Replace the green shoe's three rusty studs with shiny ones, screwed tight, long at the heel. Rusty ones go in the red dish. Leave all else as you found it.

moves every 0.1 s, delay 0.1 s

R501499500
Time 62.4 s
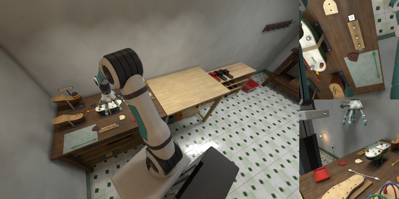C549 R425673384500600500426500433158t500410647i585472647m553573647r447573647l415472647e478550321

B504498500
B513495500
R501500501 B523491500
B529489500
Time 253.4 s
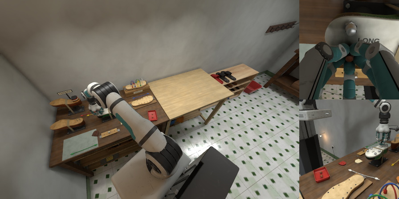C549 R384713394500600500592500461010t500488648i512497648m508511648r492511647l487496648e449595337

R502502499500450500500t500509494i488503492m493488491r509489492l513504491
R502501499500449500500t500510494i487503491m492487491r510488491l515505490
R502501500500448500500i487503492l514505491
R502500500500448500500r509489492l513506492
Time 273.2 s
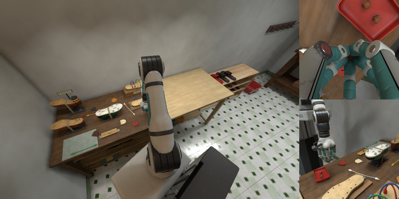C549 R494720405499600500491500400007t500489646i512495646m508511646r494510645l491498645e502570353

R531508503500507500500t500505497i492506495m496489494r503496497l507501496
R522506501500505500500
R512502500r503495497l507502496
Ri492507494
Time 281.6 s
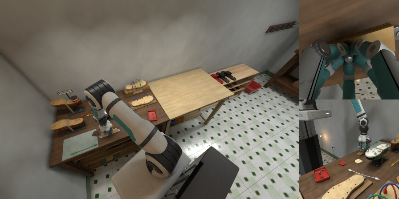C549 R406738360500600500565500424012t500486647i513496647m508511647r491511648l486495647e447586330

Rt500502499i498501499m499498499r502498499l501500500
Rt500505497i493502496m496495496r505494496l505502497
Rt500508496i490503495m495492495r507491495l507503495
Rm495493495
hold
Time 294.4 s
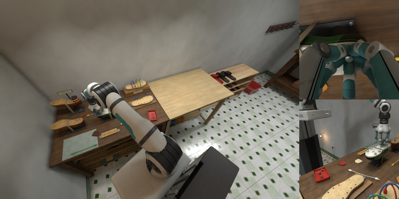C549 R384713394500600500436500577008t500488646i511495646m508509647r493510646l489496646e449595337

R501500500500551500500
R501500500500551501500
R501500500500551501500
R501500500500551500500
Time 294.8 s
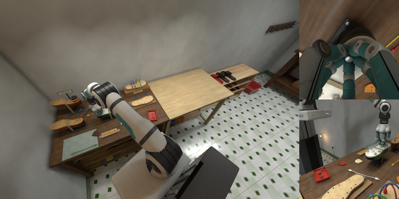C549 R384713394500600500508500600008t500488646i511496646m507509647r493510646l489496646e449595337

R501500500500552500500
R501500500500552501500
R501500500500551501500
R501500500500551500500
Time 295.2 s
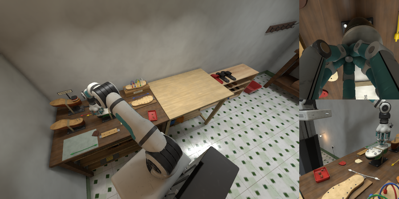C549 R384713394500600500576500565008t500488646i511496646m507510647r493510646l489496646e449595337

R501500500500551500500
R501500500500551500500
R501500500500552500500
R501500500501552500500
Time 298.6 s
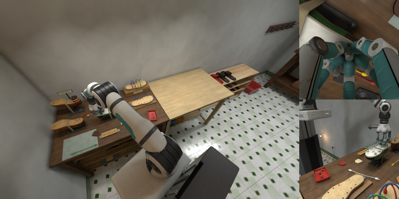C549 R384713394500600500402500480018t500483647i516495647m510514647r490513646l484495647e449594337

R502499500500450500500
R501499500500450500500
R501499500500449500500
R501499499500449500500
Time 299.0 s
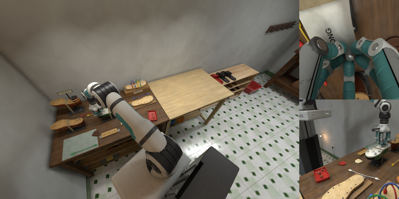C549 R384712394500600500444500417018t500483647i516495647m510514647r490513646l484495647e449595337

R502499499500450500500
R502499500500450500500
R502499500500449500500
R502499500500449500500
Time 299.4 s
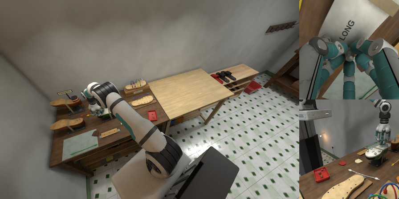C549 R384713394500600500519500402018t500483647i516495647m510514647r490513646l484495647e449595337

R501499500500454501500t500502500i498501500m498498500r501499500l502501500
R501499500500473501500t500505500i495502500m497496500r503496500l505502500
R502500500t500505500m497496500
Rt500505500i495502500m496495500r503496500l505502500
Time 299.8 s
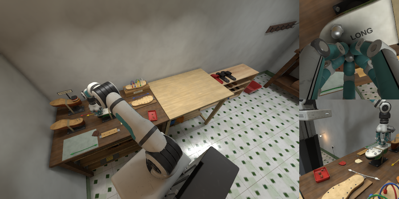C549 R384713394500600500558500419011t500487647i513496647m509512647r492511647l487496647e449595337

R501501500500506500500t500505500i499500500m499499500r500501500l501500500
R501501500500525500500t500503498i495501497m497496497r503496497l505501497
R501501499500543500500t500506496i490503494m493491493r506491494l510503494
R502501499500550500500t500509494i485505491m490487490r509486491l515504491
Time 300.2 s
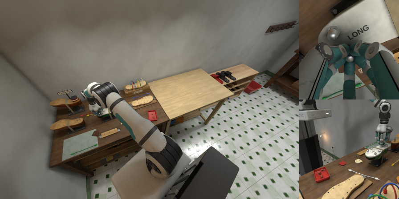C549 R384713394500600500527500404009t500488647i512496647m508511647r493511647l488497647e449595337

R501501500500551500500
R501501500500552500500r508488492
R501500500500552500500r507488492l513504492
R501500500500552500500
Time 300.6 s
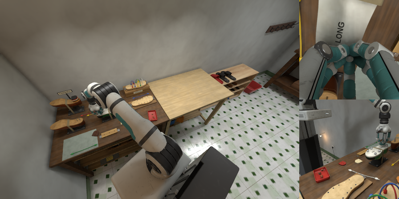C549 R384713394500600500452500412008t500489646i511496647m508510647r493510646l489497647e449595337

R501500500500552501500
R501500500500552501500
R501500500500552500500
R501500500500551500500
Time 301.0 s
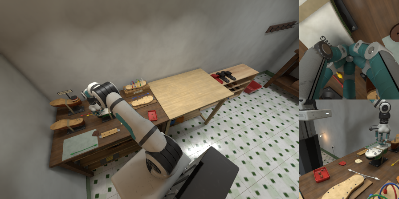C549 R384713394500600500404500472008t500489646i511496647m508510647r493510646l489496647e449595337

R501500500500551500500
R501500500500552500500
R501500500500552500500t500509494i487507491m490490492
R501500500500551500500
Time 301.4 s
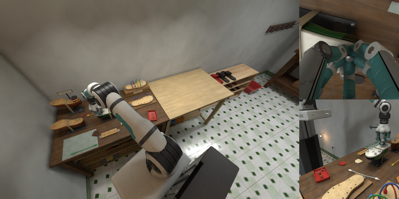C549 R384713394500600500412500547008t500488646i511496647m508510647r493510646l489496647e449595337

R501500500500551500500
R501500500501552500500
R501500501501552500500
R501500501500551501500
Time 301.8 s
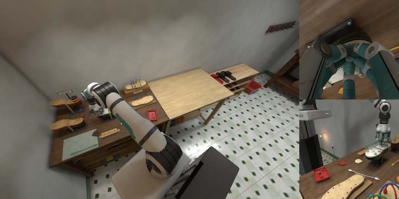C549 R384713394500600500470500595008t500488646i511496646m507510646r493510646l489496647e449595337

R501500501500551501500
R501500501500552500500
R501500501500552500500
R501500500500551500500
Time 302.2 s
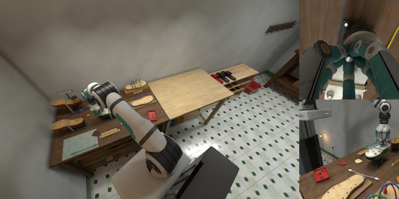C549 R384713394500600500546500589008t500488646i511496646m507510646r492510646l489496647e449595337

R501500500500551500500
R501500500500551500500
R502500500500551500500
R502500500500551500500
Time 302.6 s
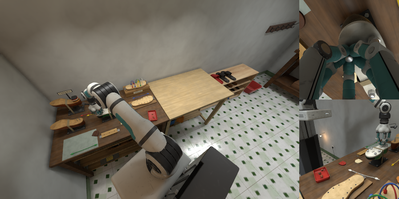C549 R384713394500600500595500531008t500489646i511496646m507510646r493510646l489496647e449595337

R502500500500552500500t500509495i487506492m492489492l514506491
R502500500500552500500
R501500500500545500500
R501500500500525500500
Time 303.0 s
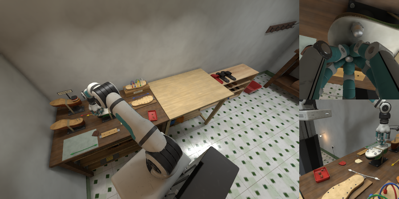C549 R384713394500600500591500458008t500489646i511496646m507510646r493510646l489496647e449595337

hold
hold
R502499500t500508496i488505493m492491493r507490493l512505492
R502498500t500504498i495503497m496496497r503495497l506502497
Rt500500499i500501500m500501500r500501500l500501500
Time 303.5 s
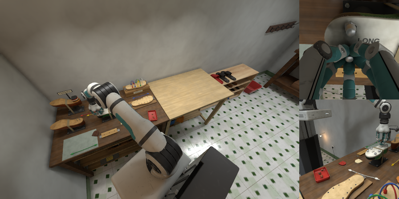C549 R384713394500600500588499453008t500488646i511496647m508510646r493510646l489496647e449595337

R501497500500496501500t500499500i501500500l499500500
R502497500500477501500m501500500r500500499
R502498500501458500500t500499499i501499499m501500499r500500499l499500499
R501499500501451500500t500498499i502499499m501501499r499501499l499499499
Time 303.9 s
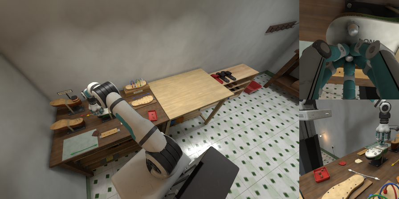C549 R384712394500600500597500475011t500487646i513496647m508511647r492511647l487496647e449594337

R501499500500449500500t500497500m502502500r498502500l498499500
R501499500500449500500t500498500i502499500l498499500
R502499500500449500500i502499500
R502499499500449500500t500499500m500501500l499500500
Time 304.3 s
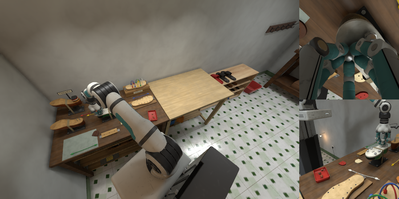C549 R384713394500600500586500550016t500484646i515495646m510513646r490513646l485495647e449594337

R501499500500449500500t500499501i501500501l499500500
R501499500500449500500
R501499500500449500500
R502498500500449500500
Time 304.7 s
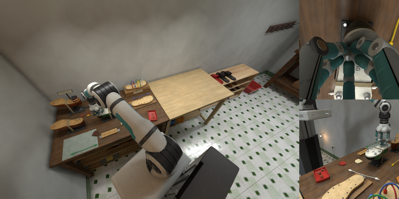C549 R384713394500600500525500597017t500483646i516495647m510513646r490513646l484495647e449594337

R502499500500449500500
R501499500500449500500
R501499500500449500500
R501499499500449500500
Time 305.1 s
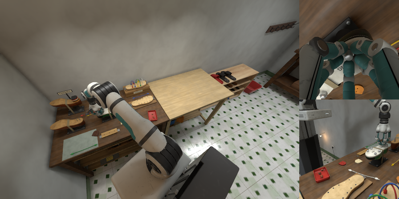C549 R384712394500600500450500586017t500483647i516495647m510513646r490513646l484495647e449594337

R502499499500449500500
R502499500500449500500
R502499500500449500500
R501499500500449500500
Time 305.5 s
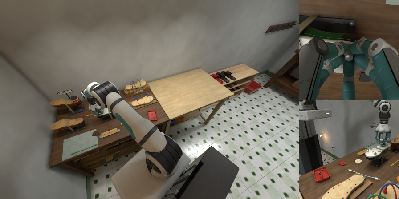C549 R384713394500600500403500526017t500483647i516495647m510513646r490513646l484495647e449594337

R501499500500456500500t500502500i497501500m499498500r501499500l502501500
R501499500500476500500t500505500i495502500m497496500r503497500l505501500
R502500500500493500500t500505500i494502499
R502501500t500505500i496501499m497496500r503496500l505502500
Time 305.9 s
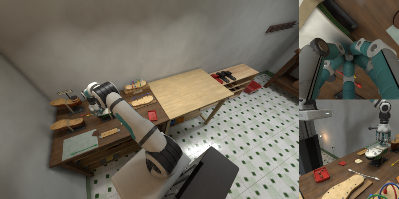C549 R384713394500600500403500475013t500486647i514496647m508511647r491512647l486496647e449595337

R501501500500507500500t500499500i499500499m500499500r503496500l505502500
R501501500500527500500r503496500l501500499
R501502500500544500500t500507496i490503495m494492495r504494495l508503495
R502501499500551500500t500516492i480507488m487485488r509486489l517505488
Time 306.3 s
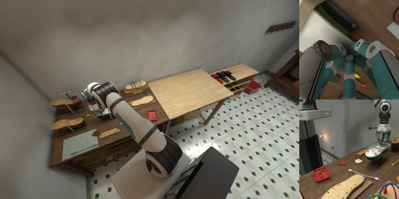C549 R384713394500600500400500502010t500486647i514495647m509511647r494510648l489496647e449595337

R502501499500552500500t500522487i472511480m483478481r514480481l525508481
R501500499500552500500i473510480r514479481l526507481
R501500500500552501500m484478481
R501500500500552501500l523505484
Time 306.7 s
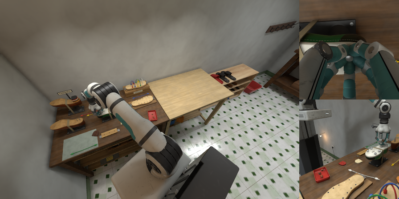C549 R384713394500600500430500572006t500489647i511496647m507510646r494509646l491497645e449595337

R501500500500552500500
R500500500500552500500
R500500500500552501500
R500500500500552501500i475512481l524503484
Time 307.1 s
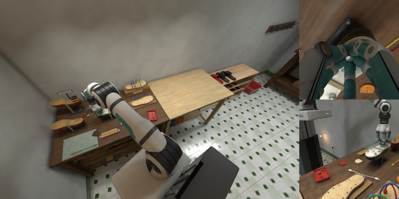C549 R384713394501600500501500600006t500489647i511495647m508509646r495510646l491499645e448595337

R500500500500552501500m482480481r511478483l524501484
R500500501501552501500i476515481m480481481r511478483l524497485
R501501501500552501500i477516481m479484482l525495485
R500501501500552501500i478518481m477486482r507477483l525492485
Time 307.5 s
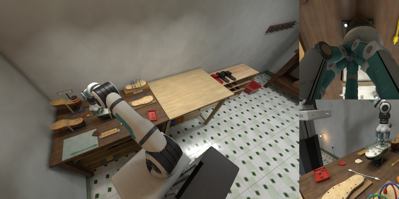C549 R384713394500600500571500570007t500489646i509492646m512504646r500511645l491503645e448595337

R500501501500552500500i476513481m475488482r505476483l525488485
R501501501500552500500m475489483r505475482l527485483
R501501500500552500500m474491484r504475483l527481483
R501500500500552500500m481486483r501478487l527481484
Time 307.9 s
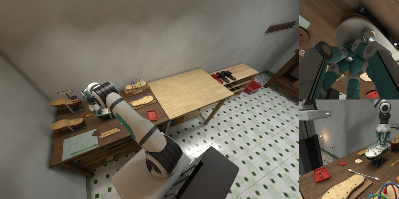C549 R384713394500600500600500499006t500489647i509493646m511502644r503511643l491508644e449595337

R501500500500543500500r504478485l526480485
R500500499500522500500l525486485
Rm480487484r504479486
hold
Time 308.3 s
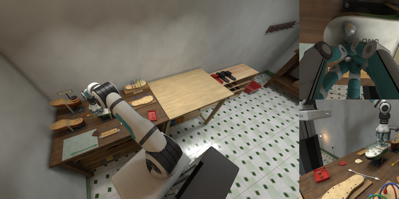C549 R384713394500600500589500454007t500488647i509492646m512501644r505510642l493509643e448595337

R500499500500501501500
hold
hold
R500499500500501500500t500511493i486508491m489492492r503489493l514496492
